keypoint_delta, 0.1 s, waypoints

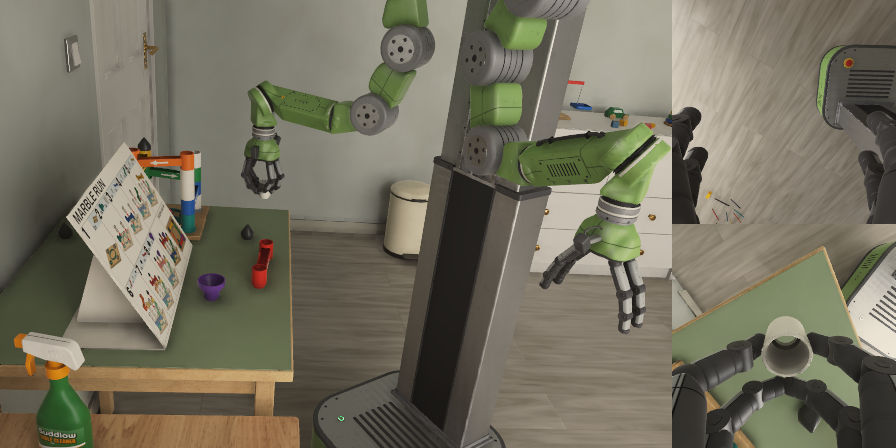R -154 601 1532, 0 100 1, 93 0 -36, 26, tips 19 -19 146, 18 23 146, -18 5 141, -18 -5 141. L 465 476 839, 0 100 0, -57 0 83, 126, tips 18 74 147, 18 -74 147, -18 -74 147, -18 74 147. Base. Camera 688, 4 41 91, 100 -9 0

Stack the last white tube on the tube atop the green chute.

R459456488514501494486500505t500534481i500453471m500471480r500529480 L499500500 B501500500
